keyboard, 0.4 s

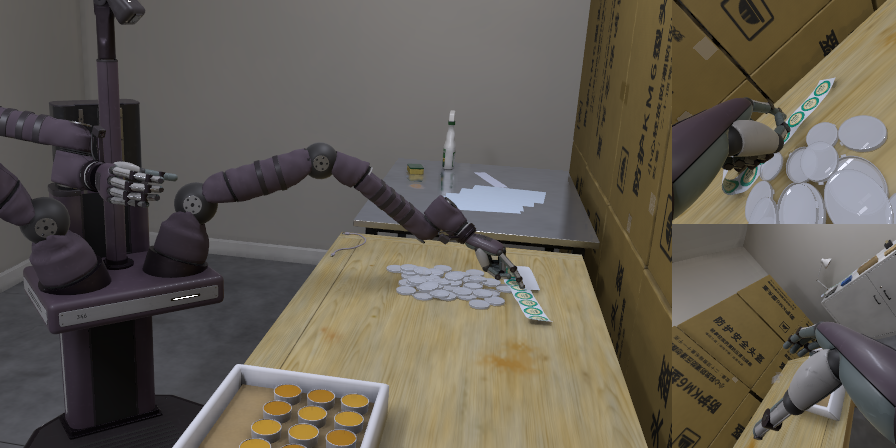R -327 332 1418, 100 9 -2, 0 -14 -99, 114, tips 15 -24 137, 21 109 141, 4 109 141, -13 110 136, -28 111 118. L 460 702 1874, 26 96 -13, -86 29 41, 0, tips 34 -89 105, 29 -118 140, 5 -31 67, -8 -30 61, -21 -30 56. Camera 727, 1 28 96, 100 -4 0

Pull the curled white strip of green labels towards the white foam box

L> d9 f26 s3 q1 j1
